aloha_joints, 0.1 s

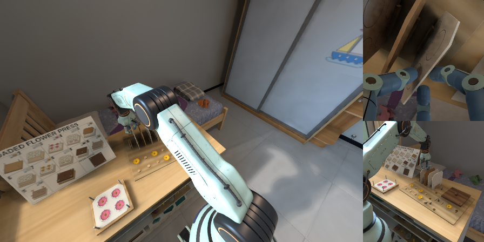R joints -9 48 62 -4 56 -72, 658 93 156, 13 -2 -99, 13 99 0, 18, tips 0 -18 146, 15 8 146, -15 8 146. Torso joints 295. Base. Camera 37 161 751, 57 -43 -70, -60 -80 0
[-0.153, 0.841, 1.089, -0.069, 0.977, -1.251, 0.13, 0.000, -0.018, 0.146, 0.015, 0.008, 0.146, -0.015, 0.008, 0.146, 0.295, 0.000, 0.000, 0.000]

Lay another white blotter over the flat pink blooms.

[-0.153, 0.844, 1.091, -0.070, 0.970, -1.251, 0.13, 0.000, -0.017, 0.147, 0.014, 0.008, 0.147, -0.015, 0.009, 0.147, 0.295, 0.000, 0.000, 0.000]
